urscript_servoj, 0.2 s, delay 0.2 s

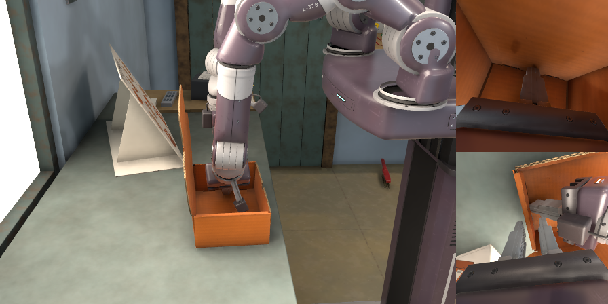R joints -28 56 -7 116 3 13 24, 402 -6 97, 3 3 -100, -2 100 3, 26. L joints -5 52 45 79 90 42 -168, 394 11 21, 0 -68 -73, 100 6 -6, 0. Torso joints 784. Base. Camera 448 990 574, -6 -90 -42, -100 6 -1
servoj([-0.4815, 0.9790, -0.1210, 2.0234, 0.0474, 0.2183, 0.4168]) # right
rq_move(185) # right
servoj([-0.0852, 0.9051, 0.7798, 1.3773, 1.5695, 0.7410, -2.9387]) # left
rq_move(255) # left
set_torso([0.784])
set_base([0.000, 0.000, 0.0000])

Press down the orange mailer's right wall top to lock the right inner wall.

servoj([-0.4986, 0.9744, -0.1258, 2.0132, -0.0742, 0.2523, 0.5516]) # right
rq_move(217) # right
servoj([-0.0987, 0.9226, 0.7803, 1.3631, 1.5802, 0.7349, -2.9370]) # left
